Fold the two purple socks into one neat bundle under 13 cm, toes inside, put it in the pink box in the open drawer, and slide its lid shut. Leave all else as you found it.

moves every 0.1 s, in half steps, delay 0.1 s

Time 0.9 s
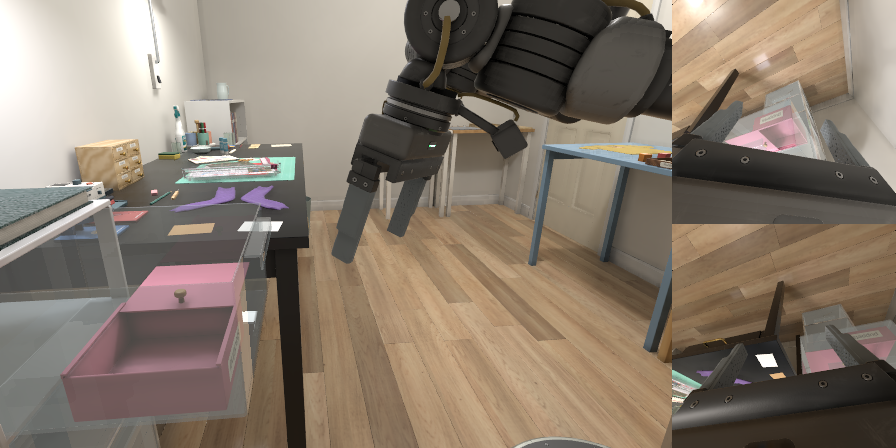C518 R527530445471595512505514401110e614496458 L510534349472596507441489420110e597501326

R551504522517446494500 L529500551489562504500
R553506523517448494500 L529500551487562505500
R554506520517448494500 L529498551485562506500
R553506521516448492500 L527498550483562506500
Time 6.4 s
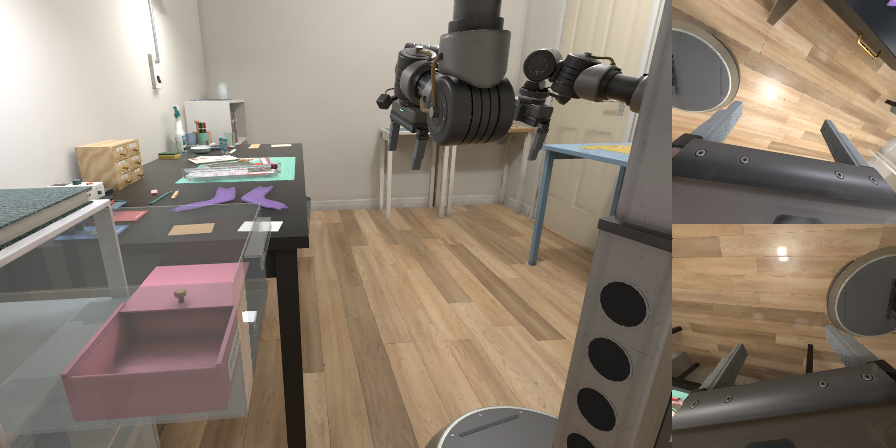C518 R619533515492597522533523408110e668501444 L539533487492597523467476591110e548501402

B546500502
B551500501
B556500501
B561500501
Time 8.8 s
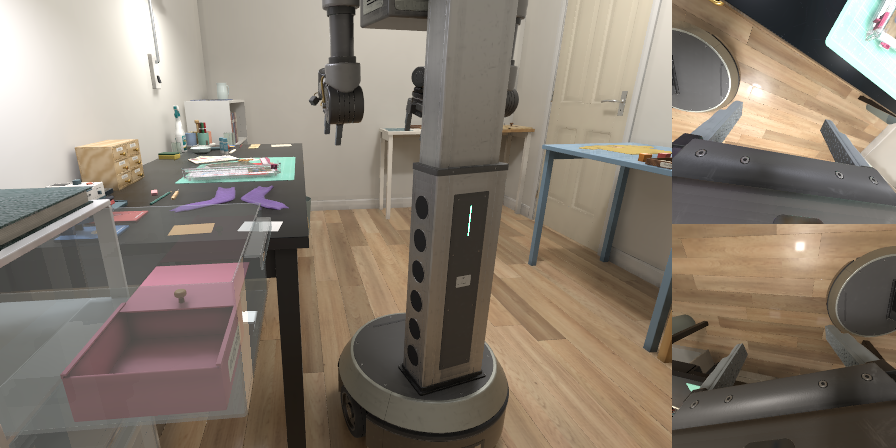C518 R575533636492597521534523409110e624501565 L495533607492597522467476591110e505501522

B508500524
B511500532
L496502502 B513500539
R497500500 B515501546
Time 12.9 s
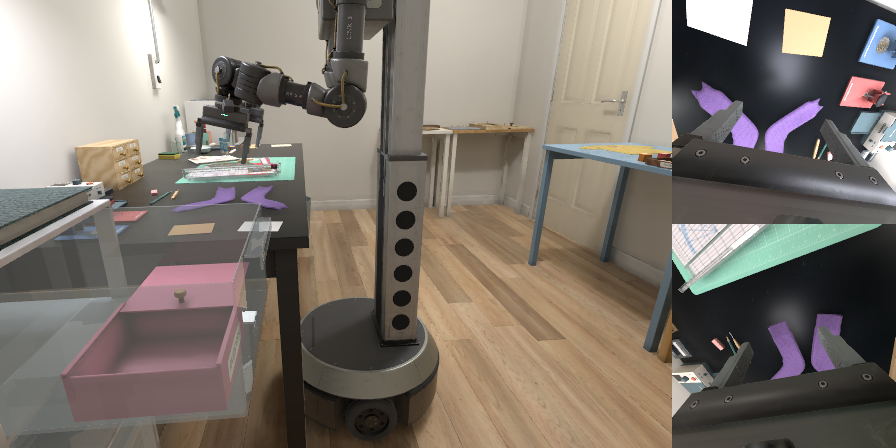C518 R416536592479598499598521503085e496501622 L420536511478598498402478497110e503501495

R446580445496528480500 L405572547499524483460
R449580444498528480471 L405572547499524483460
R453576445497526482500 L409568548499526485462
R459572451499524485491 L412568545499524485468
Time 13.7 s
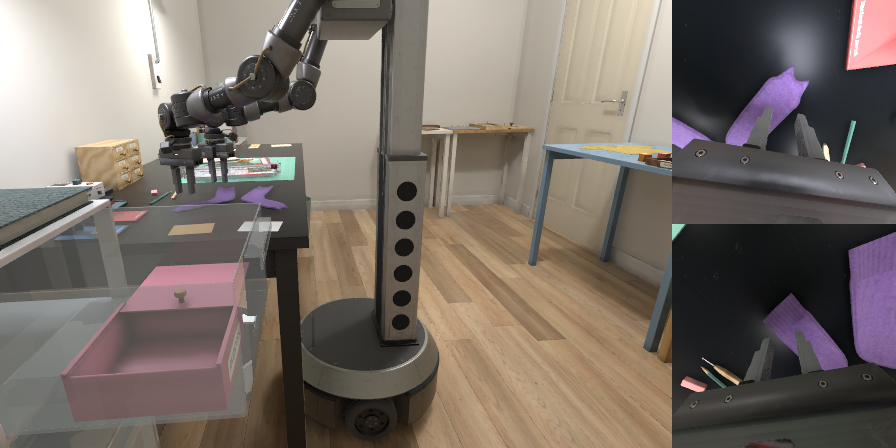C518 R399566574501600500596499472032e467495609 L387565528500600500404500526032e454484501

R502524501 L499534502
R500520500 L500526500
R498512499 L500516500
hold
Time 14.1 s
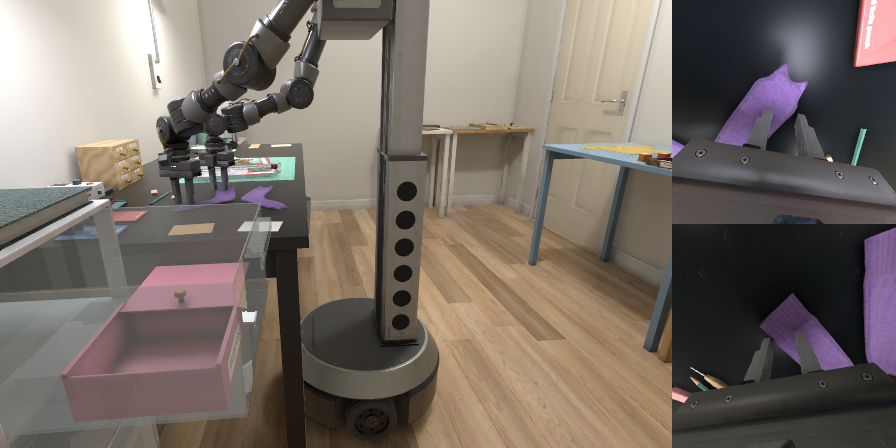C518 R399572574500600500596500473032e464494608 L386572529500600500404501528032e447478504

hold
hold
hold
hold
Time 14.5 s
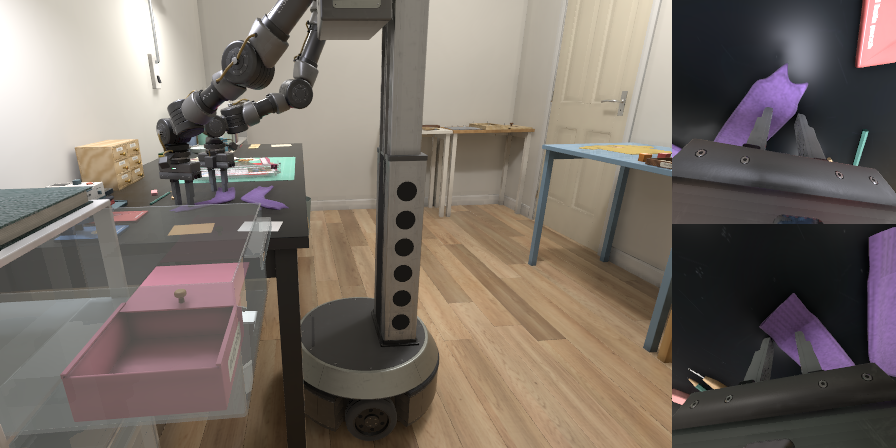C518 R399573574500600500596500473032e464494608 L386573529500600500404500528032e447478504

R500506500 L500504500
R500510500 L500508500
L500506500
L500504500
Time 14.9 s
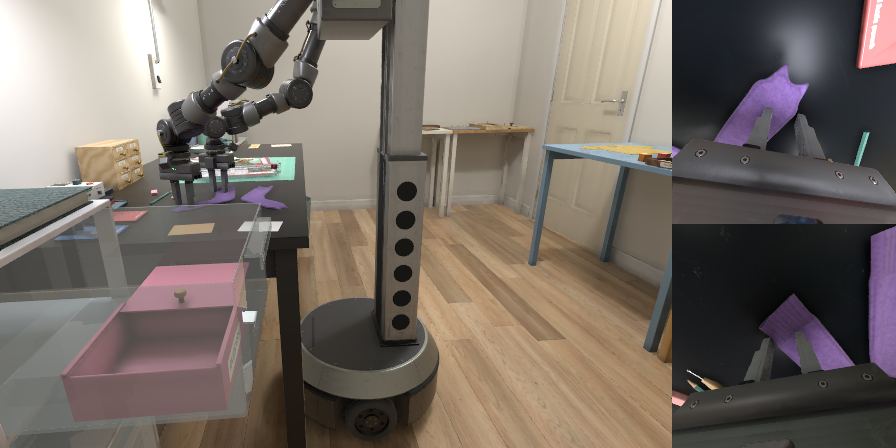C518 R398574574500600500596500473032e464494608 L386574529500600500404500528033e446477505

hold
hold
R504504499500500500490 L503504499500500500488
R507504498500500500490 L507502498502500501480
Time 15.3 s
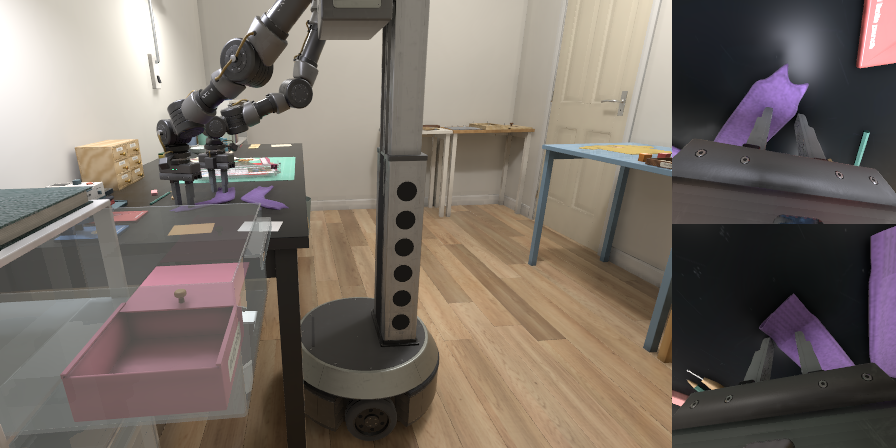C518 R399574574500600500596500473032e464493608 L386574529500600500404500528033e446477505

R509502497500500500490 L509502497
R509502497502500501490 L511502497500500500468
R511504497502500501490 L509502497
R509504499500500500494 L509502499
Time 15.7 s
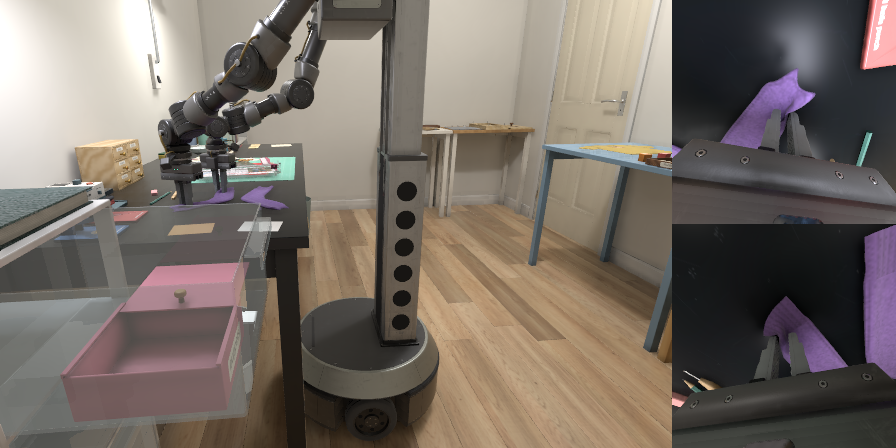C518 R400573573500600500596500473012e465494608 L387573528500600500404500528004e448479503

R507502498500500500494 L507504498
R504504499
R504504499 L504502499
hold
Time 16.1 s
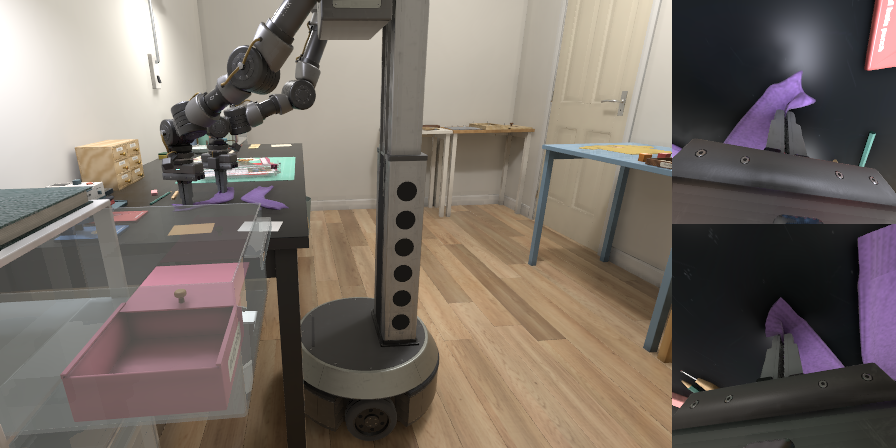C518 R401573573500600500596500472004e466495608 L388573528500600500404500528003e450481503

hold
R504500501 L503500499
R509480499 L509478499e530524491
R516456497 L516452497e551538485
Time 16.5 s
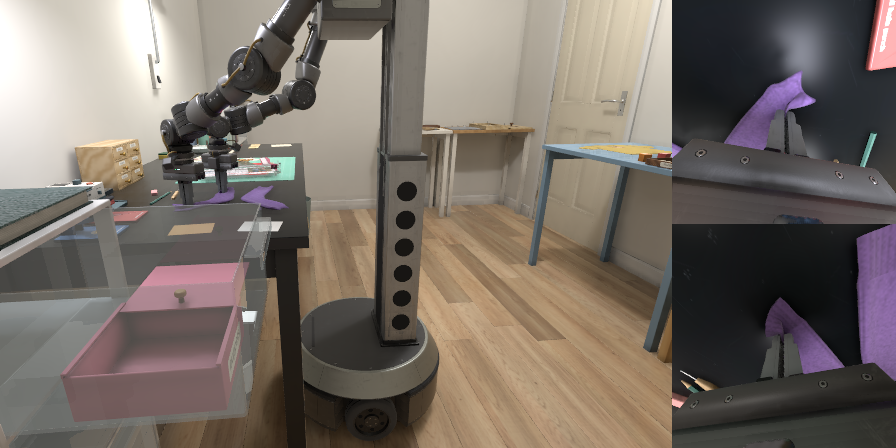C518 R401573573500600500596500472004e467495608 L388573528500600500404500528003e451482502

R521434494 L523430493
R524424491 L532418491
R522416490499500508500 L545412491
R518412489498500518500 L557414493
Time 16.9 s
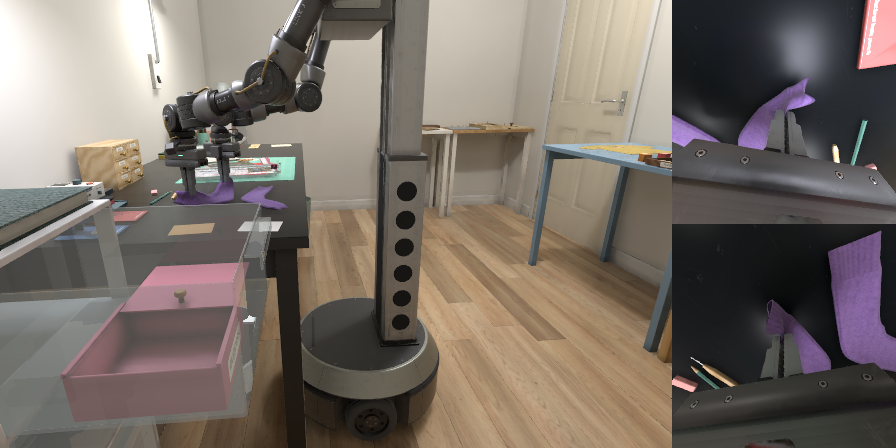C518 R405562572499600500596501473004e473497609 L393561527500600500404500528003e462489500

R518422491499494523500 L578424494
R516440488500486519500 L592436494500498500500
R516464490502476513500 L580462494499484504500
R511482491504470508500 L554484494499470508500
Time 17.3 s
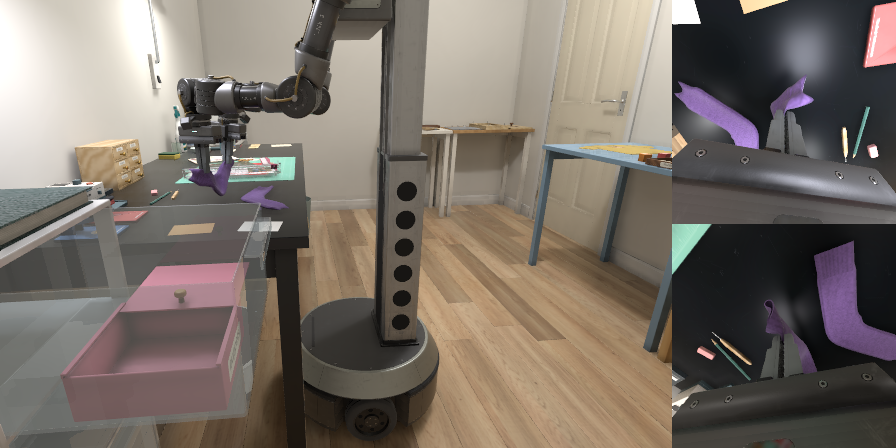C518 R409547570487599499596513477004e479499615 L407546526499600500404499527003e480496505

R509496492506466502500 L539498496500462513500
R507502492505466497500 L537502495503462518500
R510504495505464491500 L541506496503462518500
R514506496506464489500 L545508498505462516500
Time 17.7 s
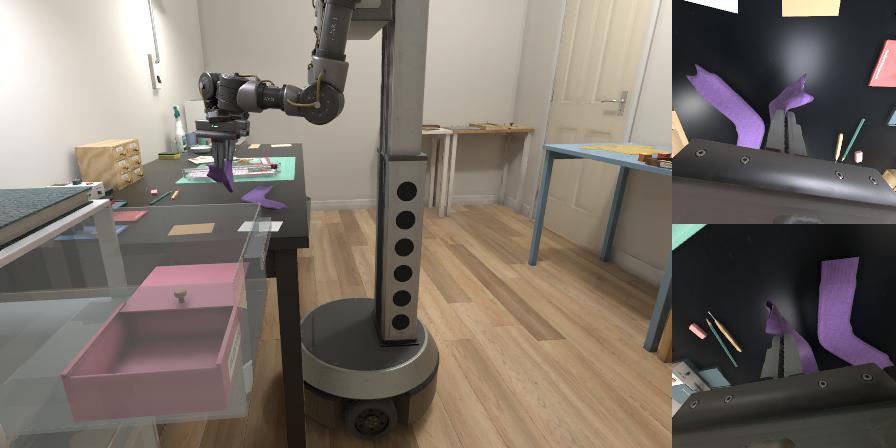C518 R411545568484599499599516499004e480500616 L417544525491600499401491504003e493500501

R514508496505464485500 L547510498505460510500
R512508495506468483500 L545510498507462504500
R508508496503472484500 L539510498506470500500
R507506498502478488500 L530508499504476499500
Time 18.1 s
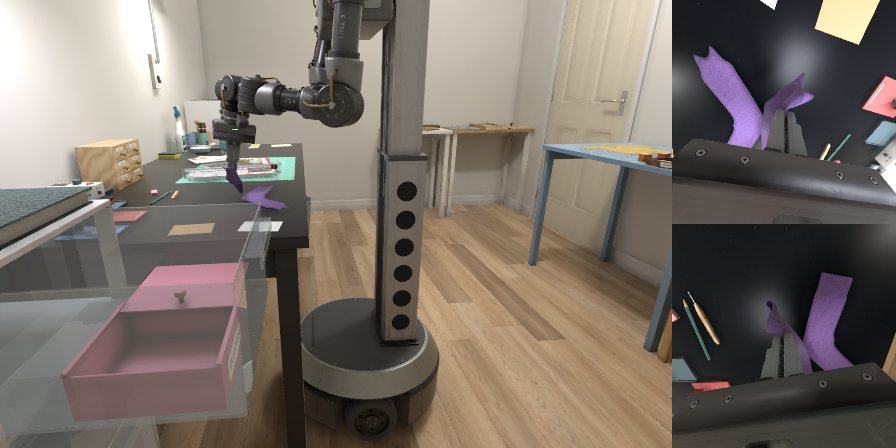C518 R413546567494600499597506523004e481499609 L426546524483599499404483478003e503501491

R504504499501488492500 L517504499
hold
hold
R500500500
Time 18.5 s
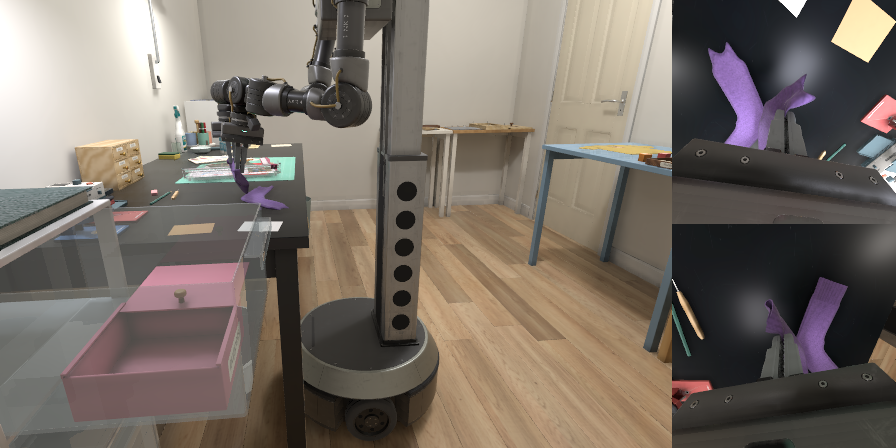C518 R414547567501600500594500533004e480498605 L430547524483599499407484467002e506501489

hold
hold
hold
R508522502 L506516502500498494500
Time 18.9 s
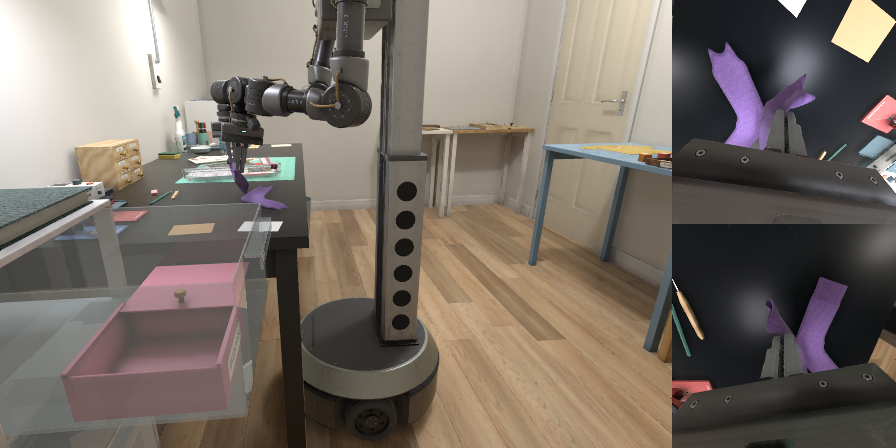C518 R414547567500600500594500533004e480498605 L430547524484599499407484467002e506501489

R519544506 L515534505500498485500
R537556514 L532548510502500482500
R550554520 L549554516502500482500
R562552522 L564554523501500484500
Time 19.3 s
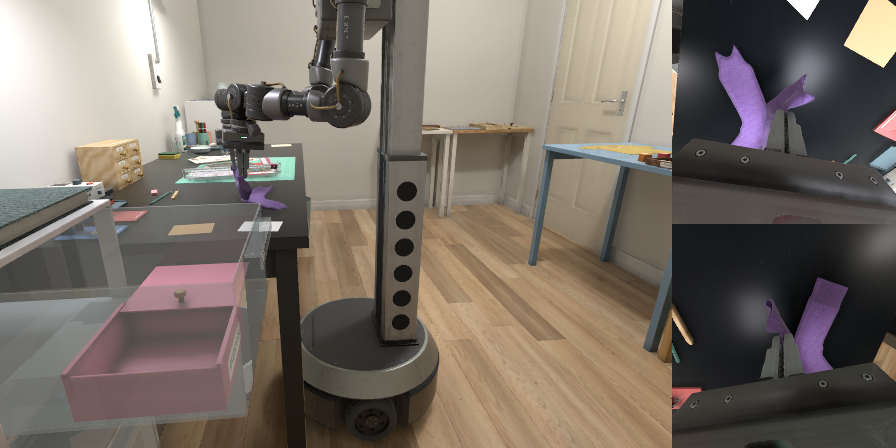C518 R418554568501600500594499533004e483499609 L433553525492600499406492467002e507502492

R566548523 L570552525501500490500
R563544520 L569550522500500494500
R557542518 L565546521
R551538518 L557542518
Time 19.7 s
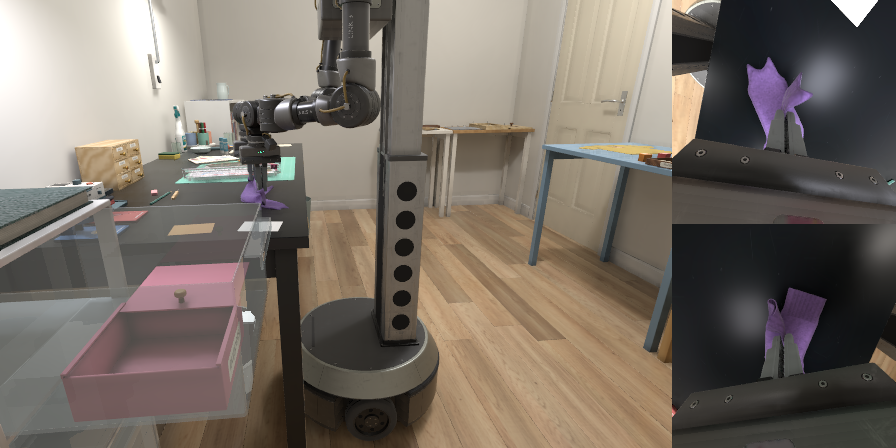C518 R430564573500600500594500533004e492501617 L446563529500600500406499467002e512501490

R545532517500500500511 L551536517502500501512
R534520513 L537522514
R523508507500500500526 L524508510500500500526
R517500506 L515500507
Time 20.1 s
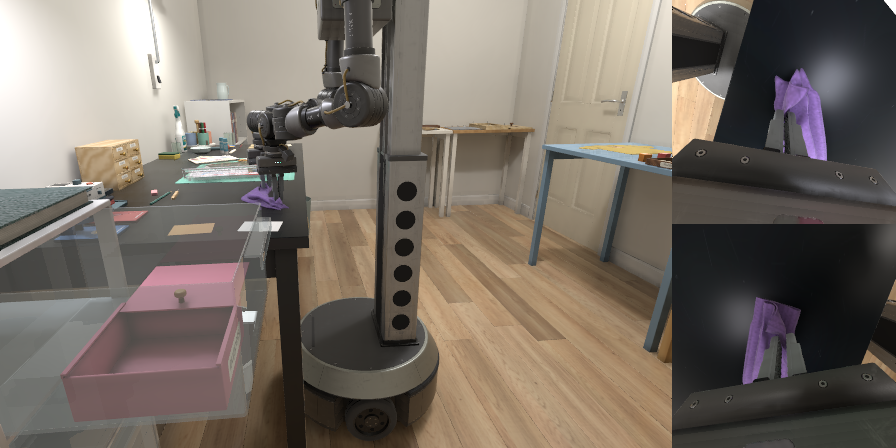C518 R439570576500600500595500533015e497502624 L456570533500600500406500467011e514501484

R517500506 L515500505
R525500508 L523500507
R532496510 L532496512
R536482514 L536484514
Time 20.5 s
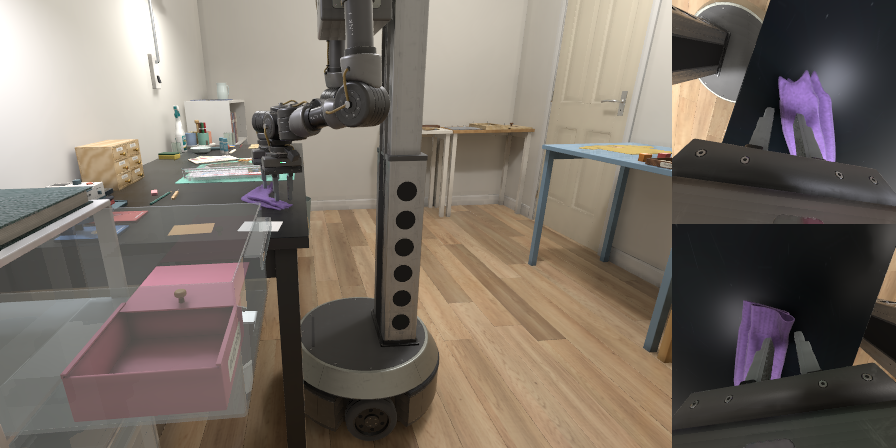C518 R443571577500600500594500533030e500501626 L460571534500600499406500467028e515501482

R526464517500502500500 L532472510502498501500
R493450535500512500500 L519466500503484499500
R454444557500526500500 L505464491503466499505
R423450576500540500500 L494474487503448499500
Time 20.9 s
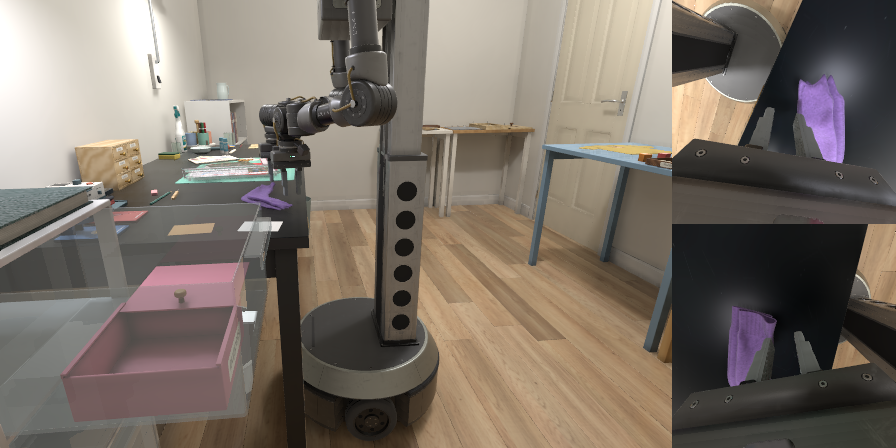C518 R447564581500600500595500530030e508501628 L466566536500600500407500463028e519500481

R409460588500546500500 L492488487503436499500
R401468592502548501500 L490496486503430499500
R404470589502544501500 L492500485503430499500
R420474573501538503500 L490500484503430499500
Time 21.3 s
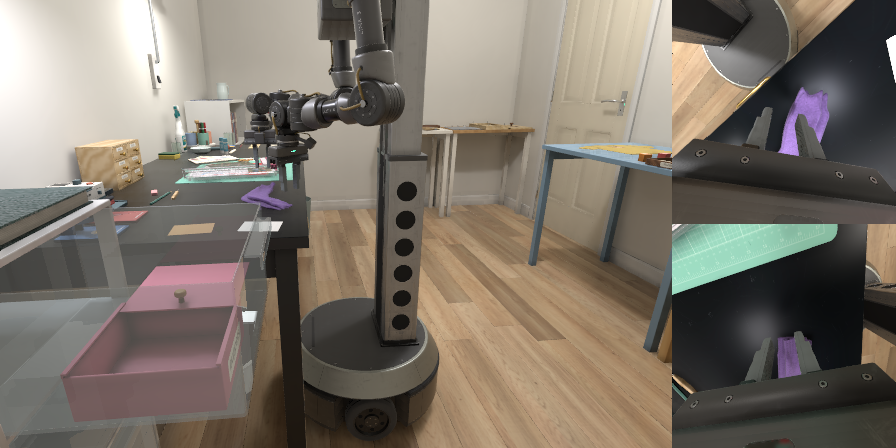C518 R431556598500600499600500501030e505501619 L464562533500600502429502429033e524500482

R439480554501528504500 L488500484504428499507
R465488529501516504500 L488500484504430501500
L491502482502430501500
L487502481503430499500
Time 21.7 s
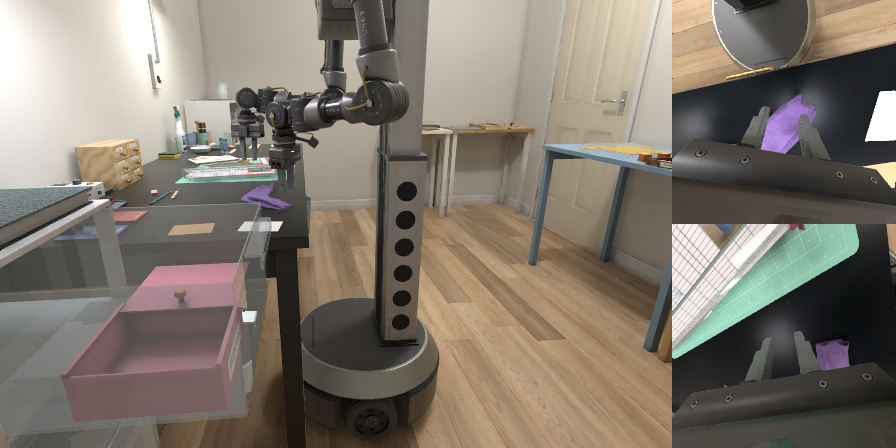C518 R418552609498600500598502481030e496501618 L462562530499600505472505404040e527499483

R500500500 L487502481504430499500
L488500484504430499500
L489500482502430501506
L489500482503430499500
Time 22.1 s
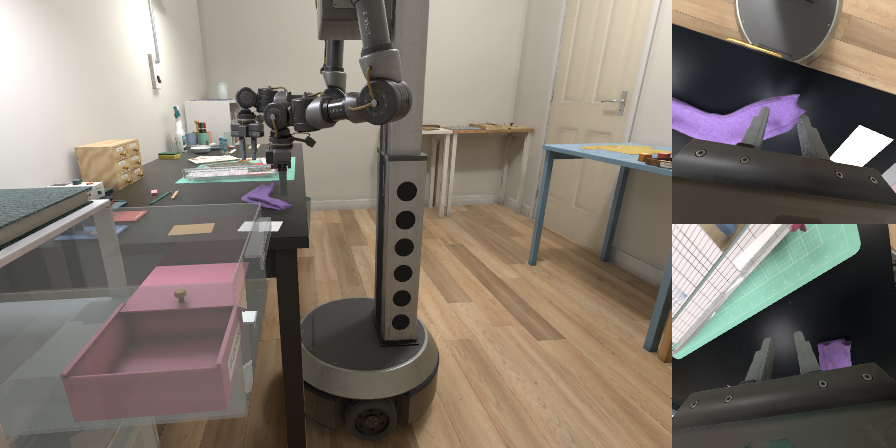C518 R418551609498600500598502480030e496501618 L460563526497600507521507402040e529499485

L489502482503432499505
L490502484503440499500
L492500487502456501500
L494500492500476500500
